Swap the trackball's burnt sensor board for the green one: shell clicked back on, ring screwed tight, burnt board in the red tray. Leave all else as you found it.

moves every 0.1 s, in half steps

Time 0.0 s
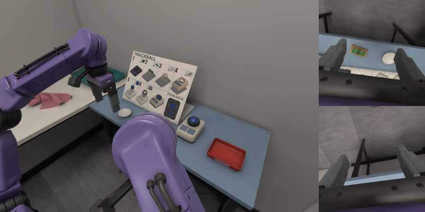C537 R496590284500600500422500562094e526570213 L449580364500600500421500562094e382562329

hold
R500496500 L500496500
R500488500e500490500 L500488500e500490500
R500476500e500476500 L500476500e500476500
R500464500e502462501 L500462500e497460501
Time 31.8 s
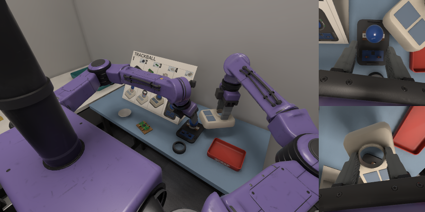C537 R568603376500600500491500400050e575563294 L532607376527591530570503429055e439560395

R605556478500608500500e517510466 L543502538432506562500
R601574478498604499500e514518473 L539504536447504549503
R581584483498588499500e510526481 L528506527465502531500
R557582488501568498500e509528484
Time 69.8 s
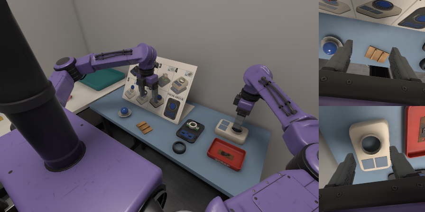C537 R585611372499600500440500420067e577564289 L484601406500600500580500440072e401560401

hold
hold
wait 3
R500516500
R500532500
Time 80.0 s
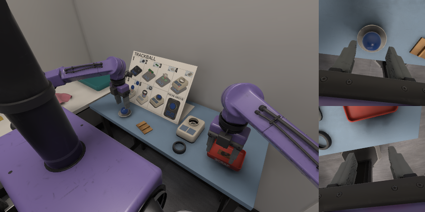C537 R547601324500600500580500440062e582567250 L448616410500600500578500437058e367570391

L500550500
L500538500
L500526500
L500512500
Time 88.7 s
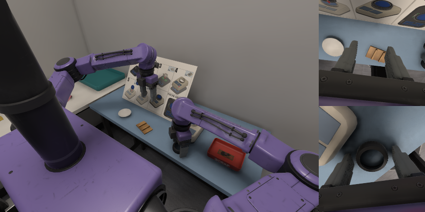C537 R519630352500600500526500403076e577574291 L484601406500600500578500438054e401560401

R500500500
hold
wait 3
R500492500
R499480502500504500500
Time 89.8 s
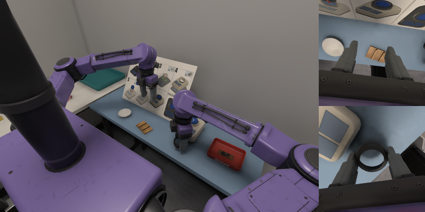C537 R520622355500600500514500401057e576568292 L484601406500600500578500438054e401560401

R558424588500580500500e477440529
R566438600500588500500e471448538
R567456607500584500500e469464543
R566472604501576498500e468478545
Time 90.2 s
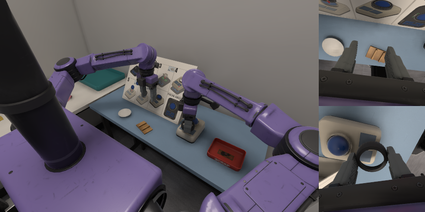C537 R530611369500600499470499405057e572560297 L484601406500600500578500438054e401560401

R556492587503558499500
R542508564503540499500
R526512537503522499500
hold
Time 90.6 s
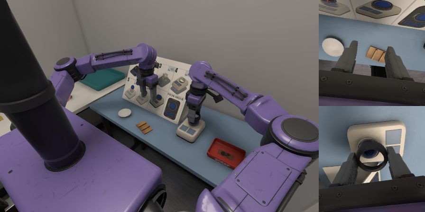C537 R537610381500600500446500416057e568559303 L484601406500600500578500438054e401560401

hold
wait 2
R500502500
hold
R500506500
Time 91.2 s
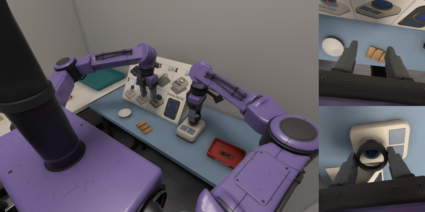C537 R538611382500600500445500417057e568559303 L484601406500600500578500438054e401560401

R500508500
R500512500
R500514500
R500514500
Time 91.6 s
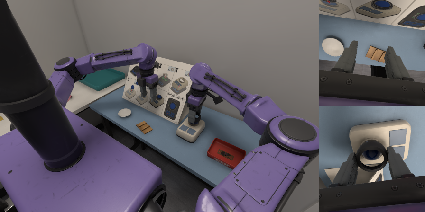C537 R538612382500600500445500417057e568560303 L484601406500600500578500438054e401560401

R500514500
R500514500
R501514498
R501514498
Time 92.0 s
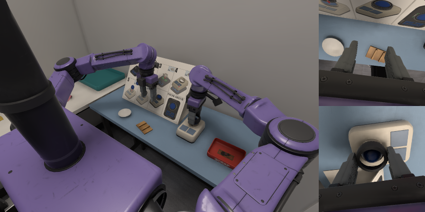C537 R538615382500600500445500417057e568561304 L484601406500600500578500438054e401560401

R501514498
R500514500
R500514500
R500512500
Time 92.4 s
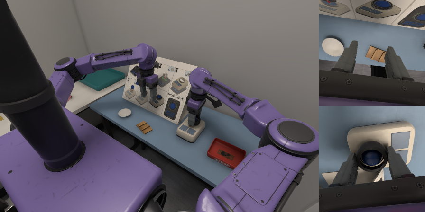C537 R538617382500600500445500417057e569562303 L484601406500600500578500438054e401560401

R500512500
R500498500
hold
hold
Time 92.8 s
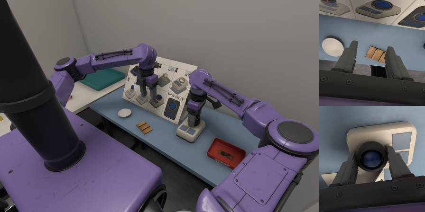C537 R538618382500600500445500417057e569562303 L484601406500600500578500438054e401560401

hold
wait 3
R502502501
R499502502
hold
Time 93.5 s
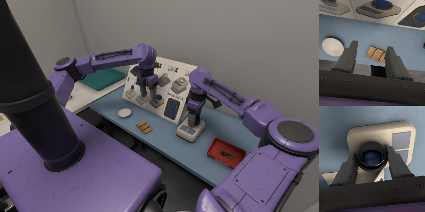C537 R538617382500600500445500417057e568561304 L483601406500600500578500438054e401560401

hold
R498500499
hold
R499500497
hold
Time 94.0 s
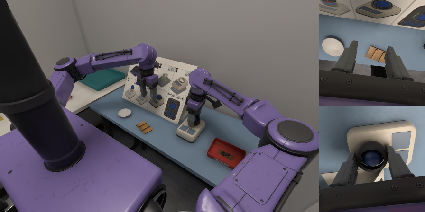C537 R538618382500600500445500417057e568561304 L484601406500600500578500438054e401560401

R502500496
hold
R503500499
hold
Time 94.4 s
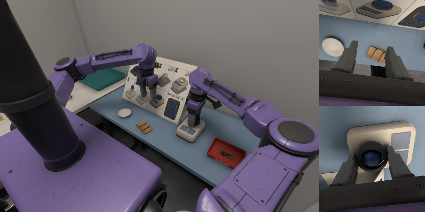C537 R538618382500600500445500417057e569561303 L483601406500600500578500438054e401560401

R504500502
hold
R501500503
hold
R499500502
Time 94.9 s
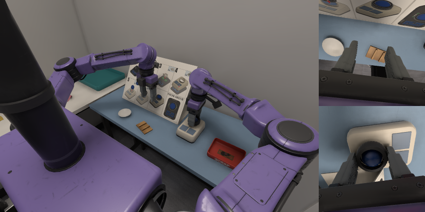C537 R538618382500600500445500417057e568561304 L483601406500600500578500438054e401560401

R497500501
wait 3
R498500499
R501500498
R501502498
R501504498
R501506498
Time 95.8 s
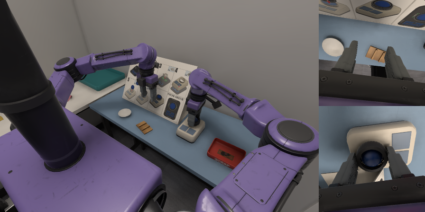C537 R538618382500600500445500417057e568561303 L484601406500600500578500438054e401560401

R500508500
hold
R500504500
hold
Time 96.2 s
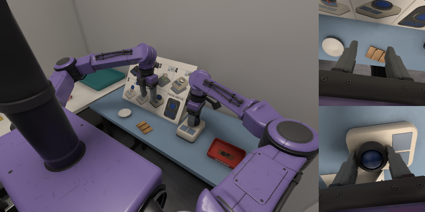C537 R538619382500600500445500417057e568562304 L483601406500600500578500438054e401560401

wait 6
R500502500
R500504500500508500500
R500504500500544500500
R500504500500586500500e496478500
R500504500500620500500
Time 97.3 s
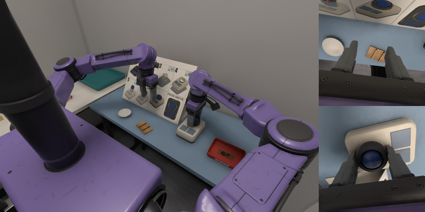C537 R538619382500600500431500427057e568560304 L483601406500600500578500438054e401560401

R500504500500638500500
R500504500500644500500e487458499
R500504500500644500500
R500504500500644500500e485462500
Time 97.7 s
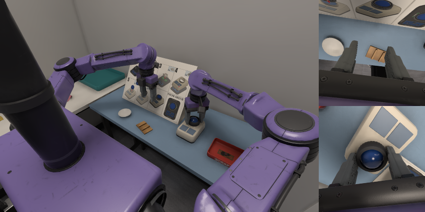C537 R538619382500600500400500494057e566554304 L483601406500600500578500438054e401560401

R500504500500644500500
R500504500500646500500e482460501
R500504500500646500500
R500504500500646500500e477458503
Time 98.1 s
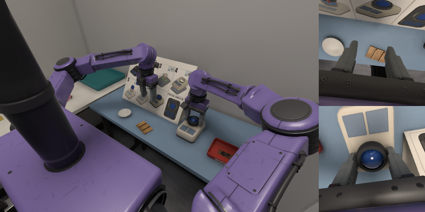C537 R538619382500600500425500566057e563547304 L483601406500600500578500438054e401560401

R500504500500646500500
R500504500500644500500e471458503
R500504500500638500500
R502504501500602500500
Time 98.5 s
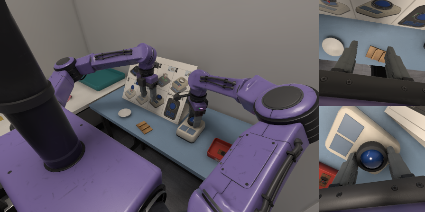C537 R538619382500600500493500600057e559540304 L483601406500600500578500438054e401560401

hold
hold
hold
hold
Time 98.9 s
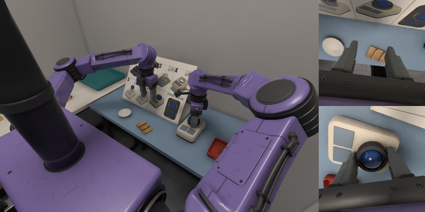C537 R538619382500600500518500598057e556537305 L483601406500600500578500438054e401560401

hold
R501502498
R501500498500500500510
hold
R500498500500492500500
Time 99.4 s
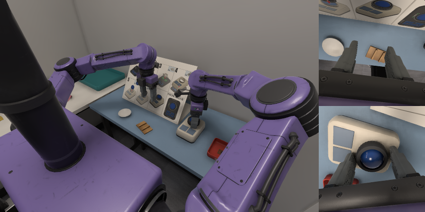C537 R538620382500600500519500598067e557537305 L484601406500600500578500438054e401560401

R500498500500458500500e513516499
R500498500500418500500
R500500500500386500500e532540496
R502500501500370500500
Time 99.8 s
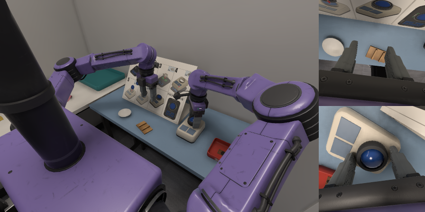C537 R538619382500600500486500599067e559540304 L483601406500600500578500438054e401560401

R500500500500366500500e529546497
R500500500500364500500
R500500500500364500500e525546498
R500500500500364500500
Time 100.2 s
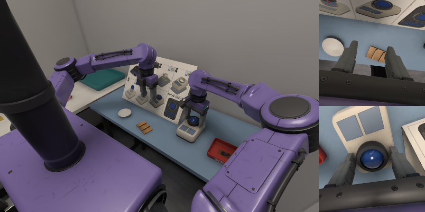C537 R538619382500600500423500564067e563547304 L483601406500600500578500438054e401560401

R500500500500364500500e520544498
R500500500500364500500
R500500500500364500500e516544498
R500500500500364500500
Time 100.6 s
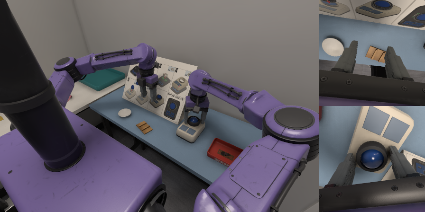C537 R538619382500600500400500505067e566553304 L484601406500600500578500438054e401560401

R500500500500364500500e513546499
R500500500500364500500
R500502500500362500500e510546502
R500502500500362500500
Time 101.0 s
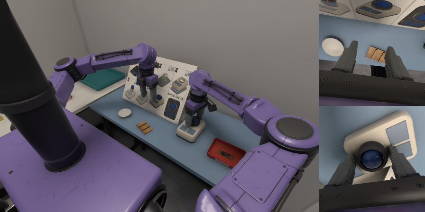C537 R538619382500600500429500430067e568560304 L484601406500600500578500438054e401560401

R500502500500364500500e506540501
R501500498500364500500
R501500498500364500500e503540503
R500498500500370500500
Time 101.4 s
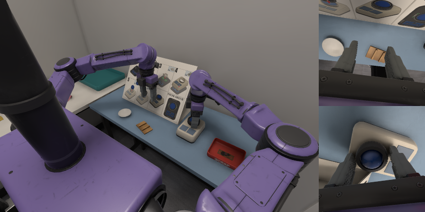C537 R538619382500600500495500400067e569566304 L484601406500600500578500438054e401560401

R500500500500404500500
R500500500500444500481
hold
hold
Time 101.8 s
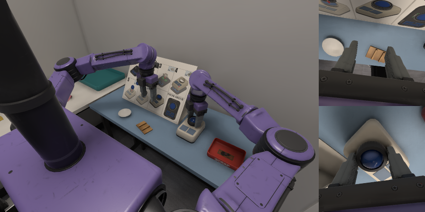C537 R538619382500600499536500407058e569569304 L484601406500600500578500438054e401560401

hold
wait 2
R500502500
R500504500500508500500e500506500
R500506500501546498500e501498498
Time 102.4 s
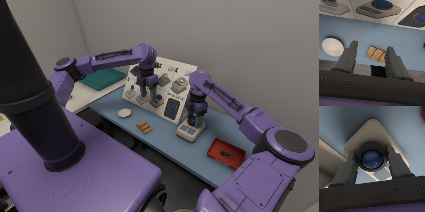C537 R538619382500600500535500406058e569569304 L483601406500600500578500438054e401560401

R500506500501588498500
R500506500501624498500e500470496
R500506500500642500500
R500506500502648501500e497462497
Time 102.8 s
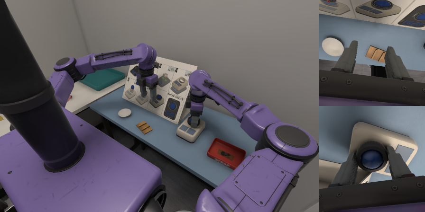C537 R538619382500600500474500404058e569565304 L483601406500600500578500438054e401560401

R500506500502650501500
R500506500502650501500e494462498
R500506500500650500500
R500506500500650500500e490458498
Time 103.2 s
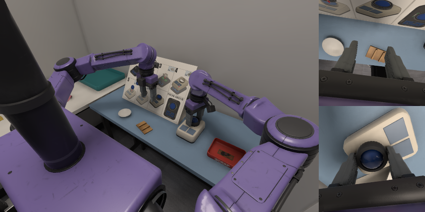C537 R538619382500600500418500443058e568559304 L483601406500600500578500438054e401560401

R500506500500650500500e489460500
R500506500500650500500
R500506500500650500500e484458502
R500506500500650500500
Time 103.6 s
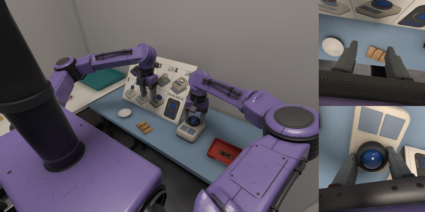C537 R538619382500600500404500530058e566552304 L483601406500600500578500438054e401560401

R500506500500650500500e479458504
R500506500498652499500
R500506500498652499500e474458504
R500506500498650499500
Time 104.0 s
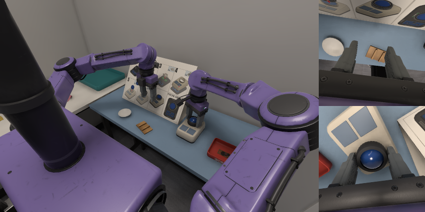C537 R538619382500600500456500590058e562545304 L483601406500600500578500438054e401560401

R502506501500642500500e470458505
R502506501500606500500
hold
hold
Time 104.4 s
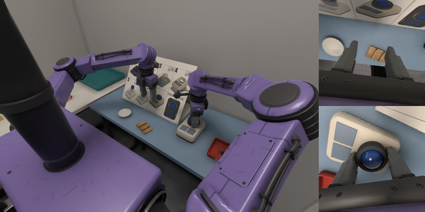C537 R538620382500600500508500600058e558539304 L483601406500600500578500438054e401560401

hold
hold
hold
R500502500
R500500500498502499510
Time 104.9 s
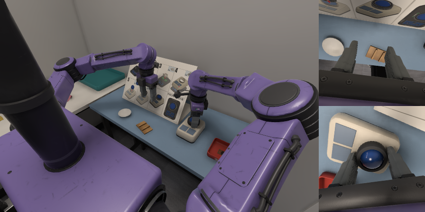C537 R538620382500600500510500599061e558539304 L483601406500600500578500438054e401560401

hold
hold
R500498500500500500500
R501500498500492500500
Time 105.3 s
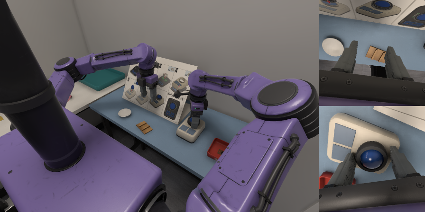C537 R538619382500600500511500599068e557538305 L483601406500600500578500438054e401560401

R501500498500454500500e517518496
R500500500500412500500
R500500500500376500500e529542497
R500500500500360500500
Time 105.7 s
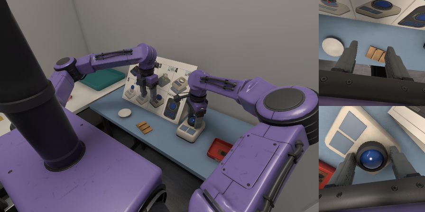C537 R538619382500600500466500594068e560542304 L484601406500600500578500438054e401560401

R500500500500354500500e530550495
R500500500500352500500
R500500500500352500500e525550498
R502500501500352500500
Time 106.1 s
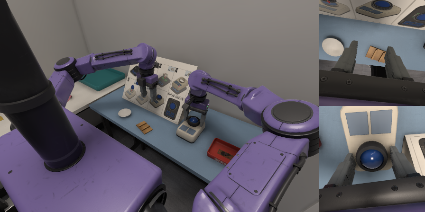C537 R538619382500600500414500550068e564549304 L484601406500600500578500438054e401560401

R500500500500352500500e520550500
R500500500500352500500
R500502500500352500500e515548500
R501502498500352500500
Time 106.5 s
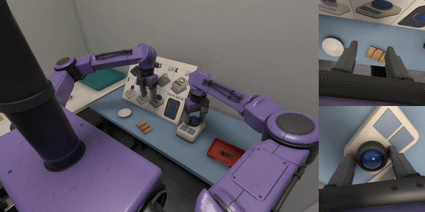C537 R538619382500600500407500463068e567556303 L484601406500600500578500438054e401560401

R500502500500352500500e510548502
R500500500500352500500
R500500500500352500500e507550503
R500500500500352500500
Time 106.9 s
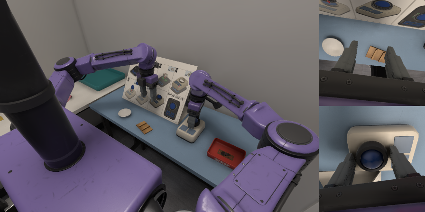C537 R538619382500600500462500408068e569563304 L484601406500600500578500438054e401560401

R500500500500350500500e504546502
R501502498501358498500
R500500500501396498500
R500500500501440498480
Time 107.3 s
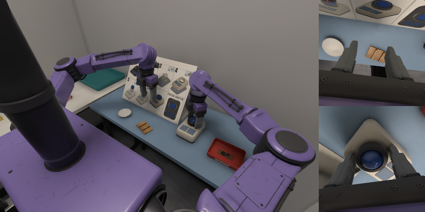C537 R538620382500600500526500404068e569569304 L484601406500600500578500438054e401560401

R500498500500476500500
hold
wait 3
R500504500
R500508500500508500500
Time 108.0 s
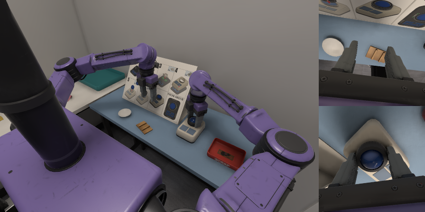C537 R538620382500600500537500407058e569570304 L484601406500600500578500438054e401560401

R500508500500544500500e500498500
R500508500500586500500e502488496
R500508500500622500500e498472499
R500508500500640500500e500466496
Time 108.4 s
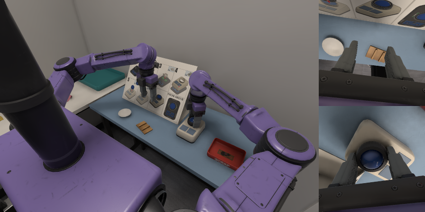C537 R538620382500600500503500400058e569568304 L483601406500600500578500438054e401560401

R500508500500646500500e496464500
R500508500500648500500e494460499
R500508500500648500500e495462496
R500508500500648500500e492458499
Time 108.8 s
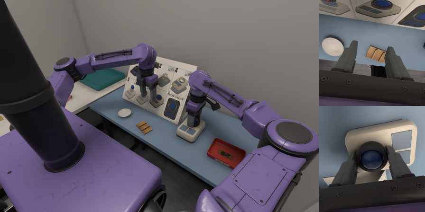C537 R538620382500600500432500427058e568562304 L483601406500600500578500438054e401560401

R500508500500648500500e490456498
R500508500500648500500e487454499
R500508500500648500500e487458501
R500508500500648500500e487462501
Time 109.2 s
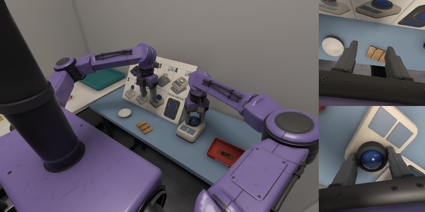C537 R538620382500600500400500497058e567555304 L483601406500600500578500438054e401560401

R500508500500648500500e484460502
R502508501500644500500e481458503
R502508501500622500500e481464503
R502508501500598500500e484470502
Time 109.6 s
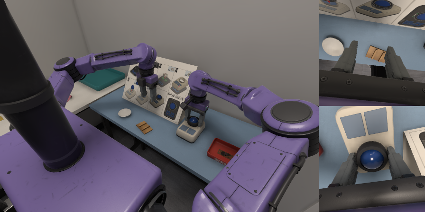C537 R538620382500600500426500567058e564548304 L483601406500600500578500438054e401560401

R502508501500574500500e488480502
R502508501500560500500
R502508501500550500500
R502508501500544500500
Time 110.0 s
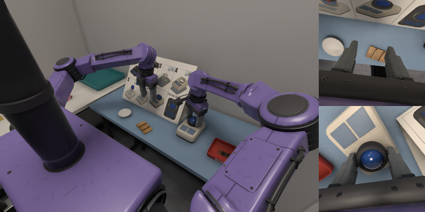C537 R538620382500600500454500589058e562545304 L483601406500600500578500438054e401560401

R502508501500536500500
R502508501500528500500
R502508501500520500500
R502500501500498500500
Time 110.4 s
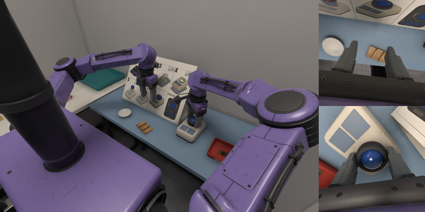C537 R538620382500600500468500595058e561543304 L483601406500600500578500438054e401560401

hold
hold
hold
hold
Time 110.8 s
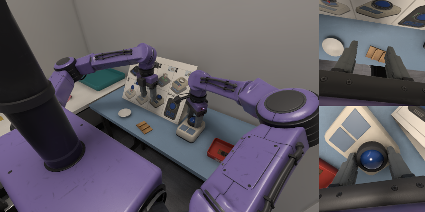C537 R538620382500600500466500594058e561543304 L483601406500600500578500438054e401560401

hold
R500500500500500500518
hold
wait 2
R500498500
